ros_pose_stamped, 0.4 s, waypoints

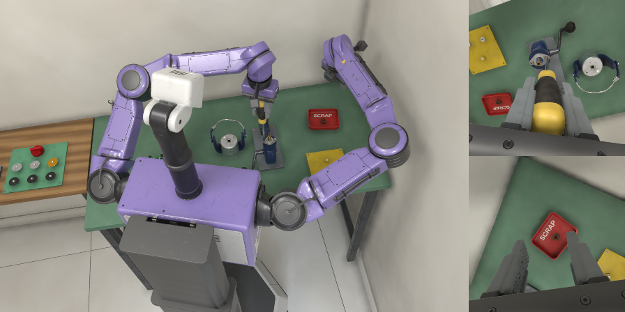R 599 -341 227, 36 -6 -93, -58 -80 -17, 48. L 383 -126 294, 0 0 -100, 17 99 0, 30. Base. Camera -450 -303 1281, 55 19 -82, 19 -98 -9
right_pose: {position: {x: 0.5987, y: -0.3412, z: 0.2269}, orientation: {x: -0.931, y: 0.316, z: -0.182, w: 0.028}}
right_gripper: {position: 0.0484}
left_pose: {position: {x: 0.3833, y: -0.1256, z: 0.2935}, orientation: {x: 0.086, y: 0.996, z: -0.002, w: 0.001}}
left_gripper: {position: 0.0295}
base: {forward: 0.0000, left: 0.0000, turn_left: 0.000}

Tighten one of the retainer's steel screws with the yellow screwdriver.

right_pose: {position: {x: 0.5991, y: -0.3413, z: 0.2266}, orientation: {x: -0.931, y: 0.316, z: -0.182, w: 0.028}}
left_pose: {position: {x: 0.3841, y: -0.1258, z: 0.2984}, orientation: {x: -0.036, y: 0.999, z: -0.002, w: -0.002}}
left_gripper: {position: 0.0002}
base: {forward: -0.0001, left: 0.0000, turn_left: 0.000}
